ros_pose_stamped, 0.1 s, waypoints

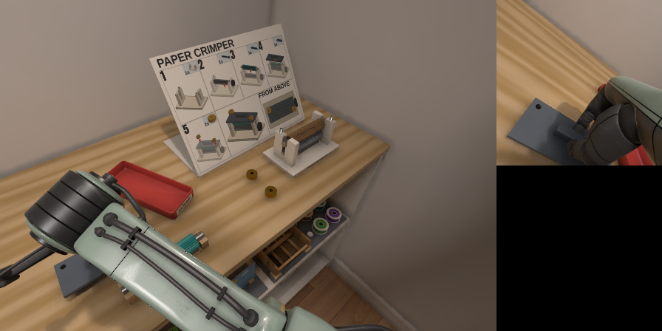R 402 429 48, 0 0 -100, 86 51 0, 2, tips 20 41 149, 21 70 150, 8 54 76, -14 52 67. Base. Camera 123 191 513, 72 -7 -69, -8 -100 2
pose: {position: {x: 0.4017, y: 0.4289, z: 0.0478}, orientation: {x: 0.494, y: 0.870, z: -0.002, w: 0.001}}
gripper: {position: 0.0017}
thumb: {thumb_x: 0.0197, thumb_y: 0.0411, thumb_z: 0.1485}
index: {index_x: 0.0213, index_y: 0.0702, index_z: 0.1503}
middle: {middle_x: 0.0081, middle_y: 0.0537, middle_z: 0.0762}
ring: {ring_x: -0.0136, ring_y: 0.0519, ring_z: 0.0673}
base: {forward: 0.0000, left: 0.0000, turn_left: 0.000}

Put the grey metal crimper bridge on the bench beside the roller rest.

pose: {position: {x: 0.4013, y: 0.4272, z: 0.0401}, orientation: {x: 0.491, y: 0.871, z: 0.002, w: 0.001}}
gripper: {position: 0.0000}
thumb: {thumb_x: 0.0216, thumb_y: 0.0602, thumb_z: 0.1421}
index: {index_x: 0.0244, index_y: 0.0512, index_z: 0.1433}
middle: {middle_x: 0.0081, middle_y: 0.0531, middle_z: 0.0768}
ring: {ring_x: -0.0136, ring_y: 0.0520, ring_z: 0.0673}
base: {forward: -0.0001, left: 0.0000, turn_left: 0.000}
